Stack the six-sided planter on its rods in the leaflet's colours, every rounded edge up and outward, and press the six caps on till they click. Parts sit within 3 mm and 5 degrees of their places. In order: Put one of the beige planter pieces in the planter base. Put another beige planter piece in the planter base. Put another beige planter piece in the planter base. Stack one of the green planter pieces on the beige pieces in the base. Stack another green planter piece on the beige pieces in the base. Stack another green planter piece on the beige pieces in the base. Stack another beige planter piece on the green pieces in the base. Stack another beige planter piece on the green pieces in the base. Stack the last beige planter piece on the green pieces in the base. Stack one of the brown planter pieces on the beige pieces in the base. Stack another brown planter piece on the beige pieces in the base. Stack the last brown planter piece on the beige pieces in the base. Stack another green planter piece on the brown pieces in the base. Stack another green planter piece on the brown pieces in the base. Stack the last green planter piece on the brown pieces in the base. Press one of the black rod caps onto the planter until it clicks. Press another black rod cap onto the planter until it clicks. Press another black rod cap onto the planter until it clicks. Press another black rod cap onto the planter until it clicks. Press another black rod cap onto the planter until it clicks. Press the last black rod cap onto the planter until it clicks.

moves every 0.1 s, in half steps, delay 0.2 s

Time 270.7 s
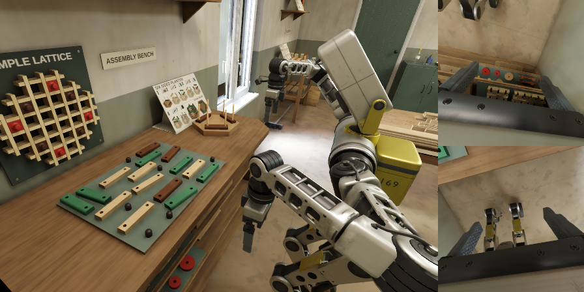C530 R560599493500600500547500589110e619556533 L528628358500600500454500411110e573581303

hold
R500494500 L500494500
R500480500e500482500 L500480500e500482500
R500464500e500464500 L500464500e500464500
R500456500e500456500 L500456500e500456500
R500460500e500458500 L500460500e500458500
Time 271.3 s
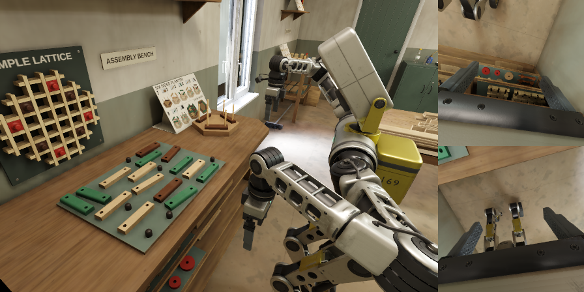C530 R560596493500600500546500589110e619555532 L528625358500600500454500411110e573580303

R500468500e501464502 L500468500e500462500
R500484500e501480502 Le500478500
hold
L500500500
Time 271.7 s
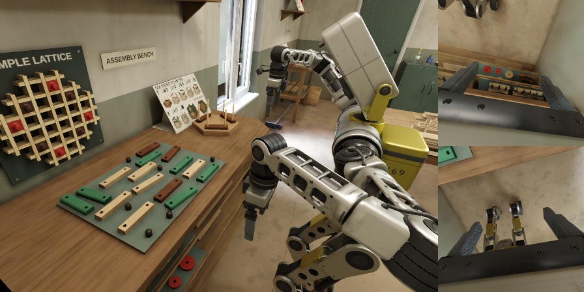C530 R560588493500600500546500589110e619546532 L528617358500600500454500411110e573571303

hold
hold
hold
B501500497
B502500491
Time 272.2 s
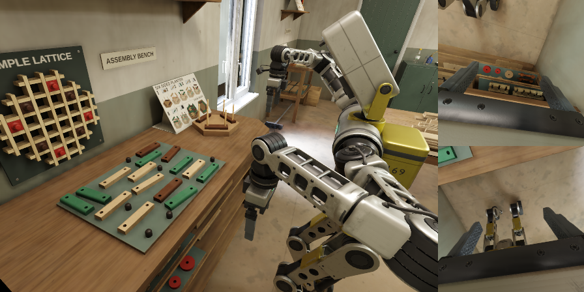C530 R560588493500600500546500589110e619545533 L528617358500600500454500411110e573570303

B504500484
B506500478
L498500501 B508500471
R501500502 B510500464
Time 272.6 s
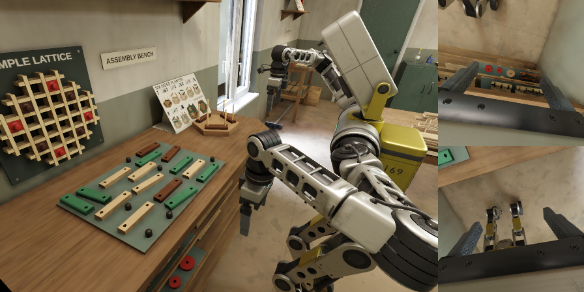C530 R562588496500600500550500587110e621545533 L525617362500600500451500413110e570570304

B512499458
L501500502 B513499453
B514499448
B516499442
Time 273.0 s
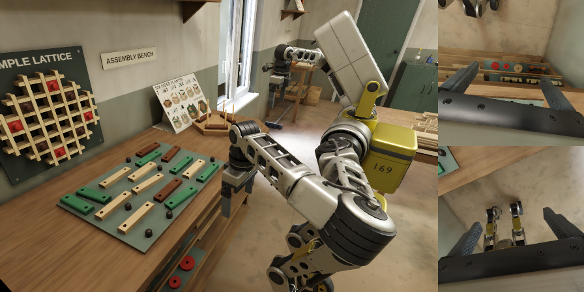C530 R567588505500600500559500581110e630545535 L515617377500600500441500419110e554570313

L498500501 B517499437
B518499433
B519499430
B520499426
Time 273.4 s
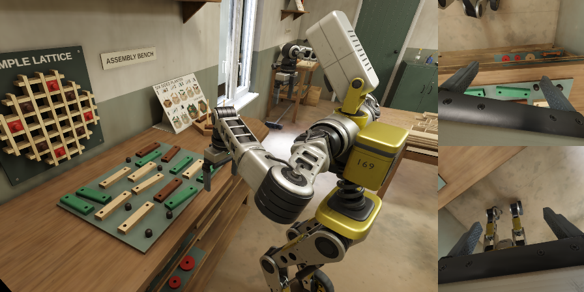C530 R578588519500600500573500568110e645545537 L504617402500600500427500431110e531570332

R501502501 B521499423
B521498421
B522498419
L502498501 B522498418
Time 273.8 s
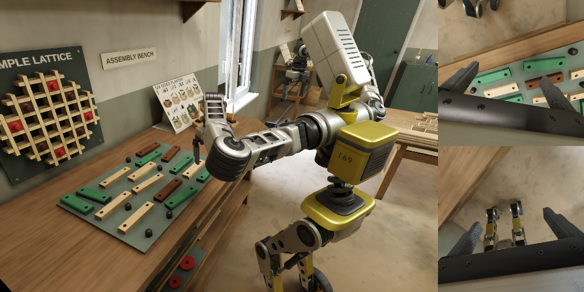C530 R595588532500600500587500550110e664545535 L496617436500600500413500450110e507571361

B523499417
B523499417
B522498417
B522498418
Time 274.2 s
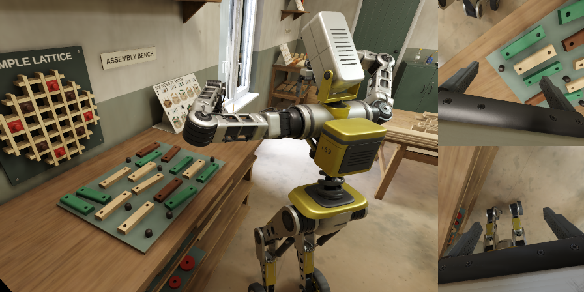C530 R617588542500600500597500526110e684545527 L497617474500600500404500474110e488571398

B522498420
B521498422
B520499425
B520499428
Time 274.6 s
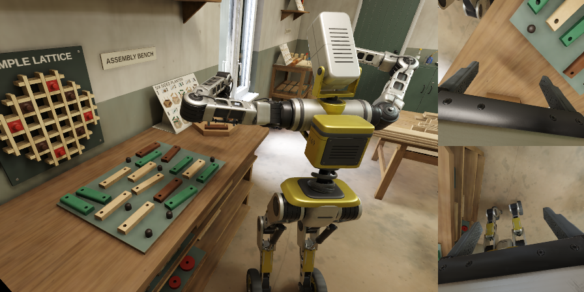C530 R641588546500600500600500501110e702545515 L507617511500600500400500498110e480571440

B519499431
B517499435
L500500498 B516499440
B515499445
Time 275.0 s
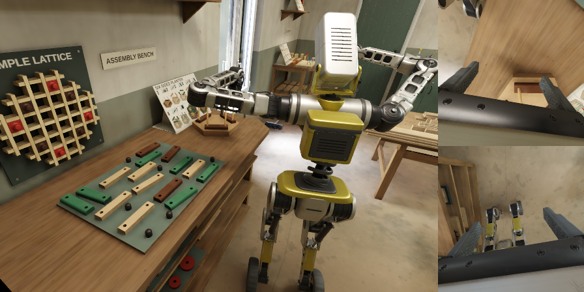C530 R661588545500600500598500479110e715545501 L523617540500600500402500520110e481571477

B514499450
R498500500 B512500456
B510500462
R498498501 B508500468
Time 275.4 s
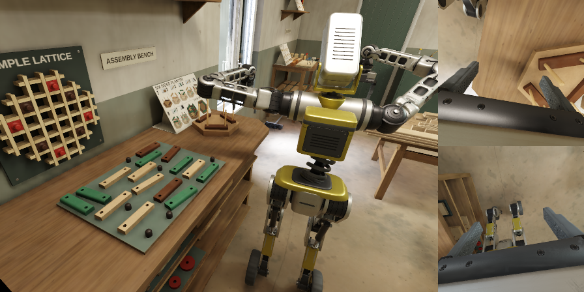C530 R677588541500600500593500464110e722545488 L539617558500600500407500536110e488570505

B507500474
L499500498 B505500481
B504500488
R498500501 L497500499
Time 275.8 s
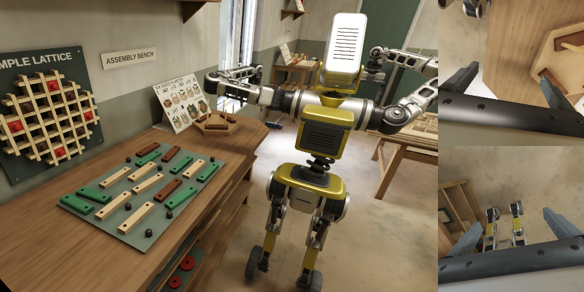C530 R684588538500600500589500455110e725545480 L549617567500600500410500545110e494570520

B496500499
B485500500
R499498496 B473500500
B462500500
